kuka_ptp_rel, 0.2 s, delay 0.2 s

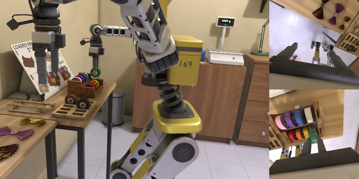R joints 103 99 -101 119 -91 92 -149, 303 -435 130, 0 0 -100, -18 -98 0, 20. L joints -28 131 43 117 125 -80 49, 363 233 269, 0 0 -100, 0 -100 0, 110. Torso joints 365. Base. Camera 160 914 458, -6 -95 -31, -100 4 6

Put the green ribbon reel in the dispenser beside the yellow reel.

R: PTP_REL {A1 -1.93, A2 -0.09, A3 -1.61, A4 -0.13, A5 -1.47, A6 -3.21, A7 0.01}
R: GRIP(0.0)
